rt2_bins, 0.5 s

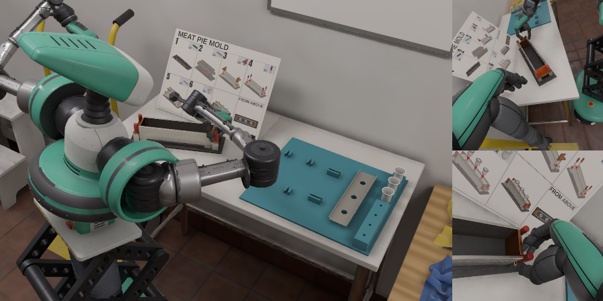R 476 49 63, 5 -2 -100, 97 22 4, 19, tips 15 29 124, 24 63 125, 7 64 125, -10 41 62, -22 40 56. L 245 461 229, -19 -15 -97, -62 78 0, 96, tips 15 12 123, 21 -106 124, 4 -106 125, -13 -107 122, -28 -104 102. Base. Camera -377 -1020 1105, 50 59 -63, 77 -63 2

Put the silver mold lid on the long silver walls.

0 129 119 155 128 128 135 174 128 122 128 128 134 128 128 134 128 128 127 129 129 128 129 128 128 128 128 128 128 0 128 128 128 128 128 128 128 128 128 128 128 128 128 128 128 128 128 128
